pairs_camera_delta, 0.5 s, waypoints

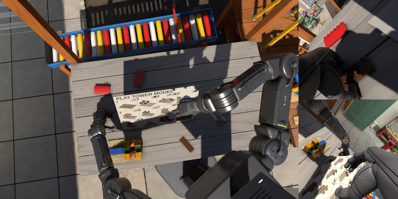R 141 53 789, -1 17 99, -99 13 -4, 42, tips 13 12 104, 20 67 106, 6 66 105, -8 34 55, -18 33 50. L -270 100 1173, -2 17 98, 18 97 -17, 17, tips 14 -17 90, 14 -58 91, 5 -37 62, -8 -34 55, -18 -33 49. Base. Camera 1933, 1 -17 -98

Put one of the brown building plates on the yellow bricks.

R: position x=-1 y=+1 z=+0 grip=+1 thumb thumb_x=+0 thumb_y=+0 thumb_z=+0 middle middle_x=+0 middle_y=+0 middle_z=+0 ring ring_x=+0 ring_y=+1 ring_z=-1 little little_x=+0 little_y=+0 little_z=+0 | L: position x=+19 y=+31 z=-51 rotation rx=+0.0 ry=+0.0 rz=+0.5 grip=-15 thumb thumb_x=+1 thumb_y=-7 thumb_z=-1 index index_x=+1 index_y=+8 index_z=-2 middle middle_x=+0 middle_y=+0 middle_z=-6 ring ring_x=+0 ring_y=+0 ring_z=-4 little little_x=+1 little_y=+0 little_z=-4 | base forward=+0 left=+0 turn_left=+0.0
